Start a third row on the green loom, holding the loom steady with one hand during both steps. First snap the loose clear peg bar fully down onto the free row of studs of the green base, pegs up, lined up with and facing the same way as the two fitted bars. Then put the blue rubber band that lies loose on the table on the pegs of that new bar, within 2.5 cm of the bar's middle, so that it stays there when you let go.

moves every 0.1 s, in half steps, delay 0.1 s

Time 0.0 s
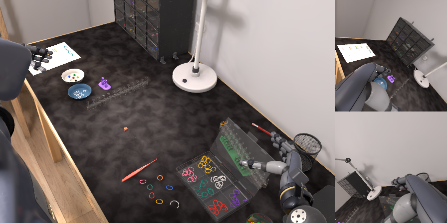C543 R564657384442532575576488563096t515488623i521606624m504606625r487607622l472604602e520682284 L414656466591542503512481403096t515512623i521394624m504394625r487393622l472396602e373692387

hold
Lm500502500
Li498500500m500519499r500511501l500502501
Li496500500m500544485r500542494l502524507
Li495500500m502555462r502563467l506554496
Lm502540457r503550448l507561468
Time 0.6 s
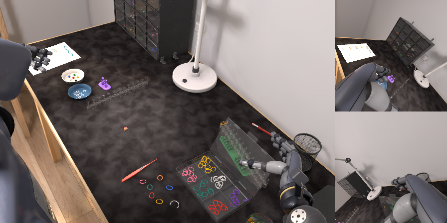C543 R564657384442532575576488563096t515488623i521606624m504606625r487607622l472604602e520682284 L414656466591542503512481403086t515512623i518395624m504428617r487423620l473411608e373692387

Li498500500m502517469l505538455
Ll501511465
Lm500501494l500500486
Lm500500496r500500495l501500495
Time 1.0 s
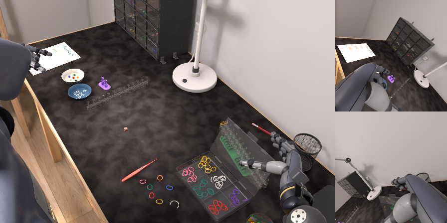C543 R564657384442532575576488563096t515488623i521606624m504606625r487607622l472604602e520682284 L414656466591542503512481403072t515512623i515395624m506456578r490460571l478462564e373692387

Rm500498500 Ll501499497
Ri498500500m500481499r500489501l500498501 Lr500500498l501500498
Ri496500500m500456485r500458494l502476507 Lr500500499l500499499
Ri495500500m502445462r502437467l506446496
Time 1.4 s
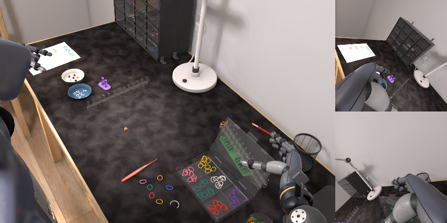C543 R564657384442532575576488563096t515488623i520606624m504593625r487599622l472602603e520682284 L414656466591542503512481403072t515512623i515394624m506456575r490460567l479462560e373692387

Rm502460456r503450448l507439468
Ri498500500l505462455
Rl501489465
Rm500499494l500500486
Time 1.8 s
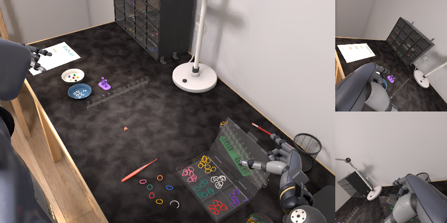C543 R564657384442532575576488563072t515488623i516605624m506544580r490540572l479537570e520682284 L414656466591542503512481403072t515512623i515394624m506456575r490460566l479461560e373692387

Rm500500495r500501495l501500495 Lt500499500i500501500
Rl501501497 L529502496503506504500t500491502i500509502
Rl500501497 L571506492509516509500t500488501i500512501
Rr500500499l500501499 L601510489514522511500t500485501i500515501
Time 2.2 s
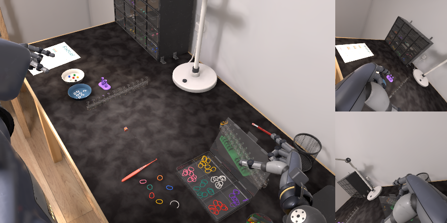C543 R564657384442532575576488563072t515488623i515605624m506544574r490540567l479538561e520682284 L418657465590544501509483402064t515507624i515400625m506456575r490460566l479461560e373692387

L608510488516524512500t500489500i500512500
L606512487515524514500t500489500i500512500
L606510487515524514500t500488500i500512500
L606512487514524511500t500489500i500511500
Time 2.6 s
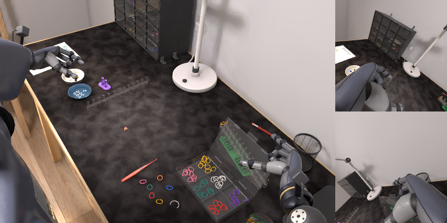C543 R564657384442532575576488563072t515488623i515605624m506544574r490540566l479539560e520682284 L441660462584553491493494400040t515492625i516417625m506456575r490460566l479461560e377693391

L606512487514524511500t500490500i500505500
L608514488514524513500t500502500
L608514488515524514500t501488498i501515497m500500498r500499498l500500498e541496549
L606514487516522512500t500498500i500502500m500500499r500499500l500500499
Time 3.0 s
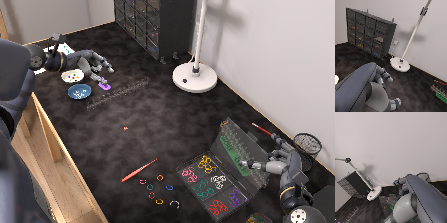C543 R564657384442532575576488563072t515488623i515605624m506544574r490540566l479539560e520682284 L464663459577562482475503403028t515484625i516425625m506456575r490460566l479461560e382693400

L606514487514522511500t501487498i501511498m500500499r500500499l500500499
L606516487514524513500t499502500i499494501m500500501r500500501l500500501
L608516488515524514500
L608518488516524512500
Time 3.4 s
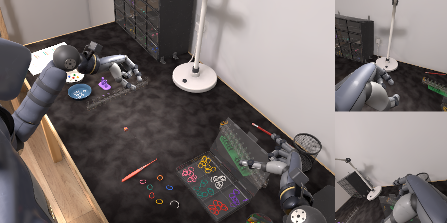C543 R564657384442532575576488563072t515488623i515605624m506544574r490540566l479539560e520681284 L486666455566571477457510410017t516476624i516431625m506456574r490460566l479461559e393691411

L608518488514524511500
L606520487514522513500
L606520487514522513500
L606522487514524511500
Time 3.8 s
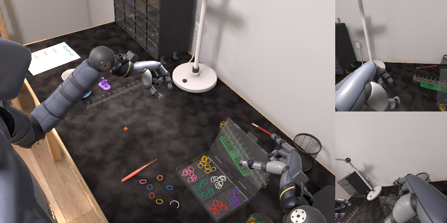C543 R564657384442532575576488563072t515488623i515605624m506544574r490540566l479539560e520681284 L509671452555580474441515420022t515479624i515427625m506456574r490460566l479461560e407687420

L606524487514524511500
L606526487514524511500
L606526487514524511500
L606530487514522511500
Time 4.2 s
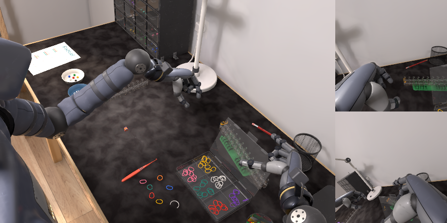C543 R564657384442532575576488563072t515488623i515605624m506544574r490540566l479539560e520681284 L531677449542587474426517434022t515479624i515427625m506456574r490460566l479461560e424681425

L604534486516522512500
L600542486516524512500
L596552486514524513500
L574554489514522513500
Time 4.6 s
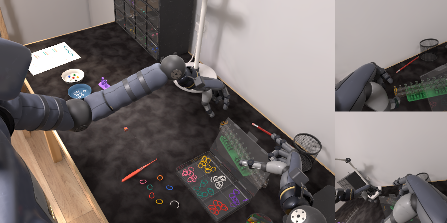C543 R564657384442532575576488563072t515488623i515605624m506544574r490540566l479539560e520681284 L552685446529593478414515451022t515479624i515427625m506456574r490460566l479461560e442673425

L546546493514522511500
L520532496512518508500
hold
L500502500
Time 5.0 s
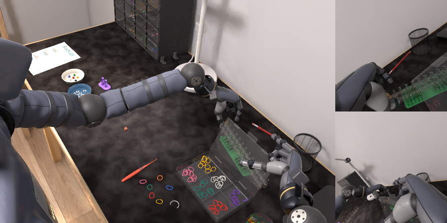C543 R564657384442532575576488563072t515488623i515605624m506544574r490540566l479539560e520681284 L561694445519597483407512465022t515479624i515427625m506456574r490460566l479461560e453666423

hold
hold
L502514501
L501534503
L501548503
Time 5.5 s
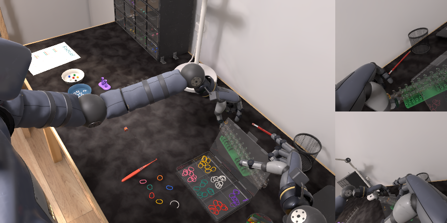C543 R564657384442532575576488563072t515488623i515605624m506544574r490540566l479539560e520681284 L561695445519597484407512464022t515479624i515427625m506456574r490460566l479461560e454666423

L501550503500502500500
L502540501
L500530500
L500518500
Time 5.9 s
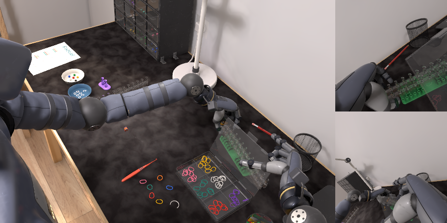C543 R564657384442532575576488563072t515488623i515605624m506544574r490540566l479539560e520681284 L561705446519597483407512465022t515479624i515427625m506456574r490460566l479461560e454667421

hold
hold
hold
Lt500496500i500504500
hold
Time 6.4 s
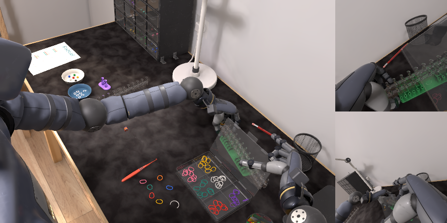C543 R564657384442532575576488563072t515488623i515605624m506544574r490540566l479539560e520681284 L561707446519597483407512465022t515479624i515427625m506456574r490460566l479461560e454668420

Lt500496500i500504500
Lt500497500i500504500
Lt500499500i500502500
Lt501492499i501509498m500500498r500500498l500500498
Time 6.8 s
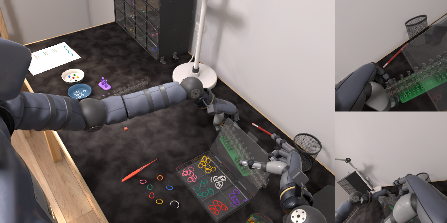C543 R564657384442532575576488563072t515488623i515605624m506544574r490540566l479539560e520681284 L561707446519597483407512465016t515475624i516431625m506456574r490460566l479461560e454668421

Lt501484496i502516495m500500497r500500497l501500497
Lt502480494i503520493m500500497
Li502519494m500500497r500500497l501499497
Lt501481494i502519494m500500497r500500497
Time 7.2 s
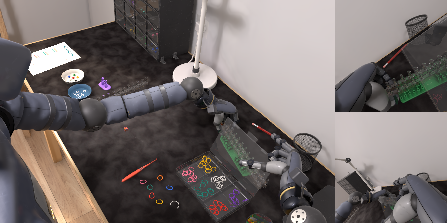C543 R564657384442532575576488563072t515488623i515605624m506544574r490540566l479539560e520681284 L561707446519597483407512465012t515472624i516435625m506456571r490460563l479461557e454668421

Lm500500497r500500497l500500498
Lm500500497r500500497l500500498
Lt502483495i503517495m500500497l500500498
Lt502485496i503515496m500500497r500499497l500499498
Lt500501501i500499501m500500506r500500504l500501504
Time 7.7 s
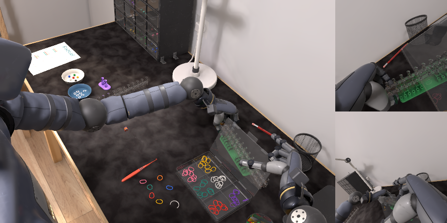C543 R564657384442532575576488563072t515488623i515605624m506544574r490540566l479539560e520681284 L561707446519597483407512465012t515472624i515434625m506456567r491460559l479460554e454668421

Lm500499505
Li499500500m500500508
Lm500501503r499500502l500500502
Lm500500502r499500502l500500502
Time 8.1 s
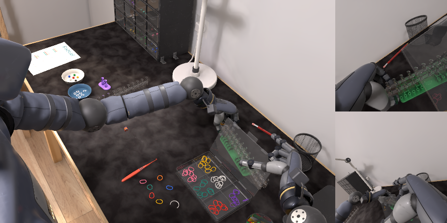C543 R564657384442532575576488563072t515488623i515605624m506544574r490540566l479539560e520681284 L561707446519597483407512465015t515474625i515432626m506456572r491460563l479461557e454668421

L494500508500502500500i500502500m500500501r500500502
L487498523500504500500t500498500r500500502
L476498544i500503499
L466500561500502500500t500498499
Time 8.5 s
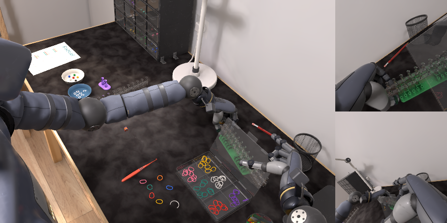C543 R564657384442531575576488563072t515488623i515605624m506544574r490540566l479539560e520681284 L560707448519597483407512467014t515474625i515432626m506457574r490460565l478461559e453667422

L458500573500502500500
L456498577t500497499
L455498574
L453498570i500503500
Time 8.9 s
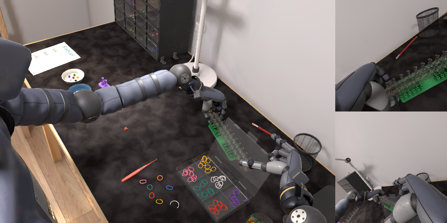C543 R564657384442532575576488563072t515488623i515605624m506544574r490540566l479539560e520681284 L552707462519597483406512468014t515474624i515433625m506457574r490460566l478461559e449665427

L450500567
L444500566500502500500
L438500559500508500500
L432498549500514500500t500496499
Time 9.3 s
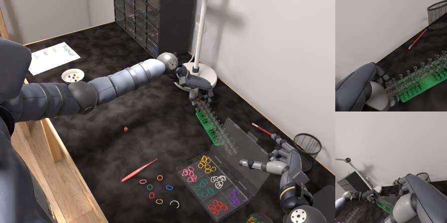C543 R564657384442532575576488563072t515488623i515605624m506544574r490540566l479539560e520681284 L541707477518597483406512468014t515474624i515433626m506457574r490460566l478461559e445662433

L431498533500520500500
L433500519500526500500
L440500504500530500500i501504499
L448500493500530500500
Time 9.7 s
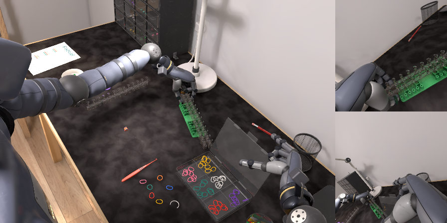C543 R564657384442532575576488563072t515488623i515605624m506544574r490540566l479539560e520681284 L526706485516597480402513482013t515473624i515433626m506457574r490460566l478461559e438661438

L456500485500530500500
L461500484499530502500
L465498481499530502500i500504499
L467498477500532500500t500496500
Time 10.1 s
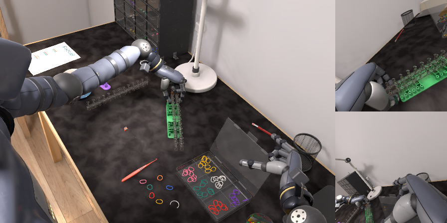C543 R564657384442532575576488563072t515488623i515605624m506544574r490540566l479539560e520681284 L516707483511597477401513504013t515473624i515433626m506457574r490460566l478461559e434661440

L471500477500526500500
L479502483500520500500
L489502490499512502500t500495499i501504499
Li501505499
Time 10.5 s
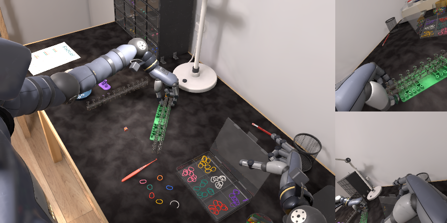C543 R564657384442532575576488563072t515488623i515605624m506544574r490540566l479539560e520681284 L510707478507597476404513523013t515473625i515433625m506457574r490460566l478461559e432661441

Lt499495499
hold
Rt500501500i500499500 Lt499496499
Rt500509502i500491502 Lt499502499i500498499
Rt500512501i500488501 Lt499503499i500497499
Rt500515501i500485501 Lt499504499i500496499
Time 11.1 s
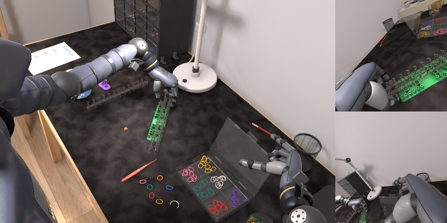C543 R564657384442532575576488563068t515490624i515602625m506544574r490540566l479539560e520681284 L510707478506597475404512525014t515474625i515433625m506457574r490460566l478461559e432660441

Rt500511500i500488500 Lt500504500i500497500
Rt500511500i500488500 Li500497501
Rt500512500i500488500
Rt500511500i500488500
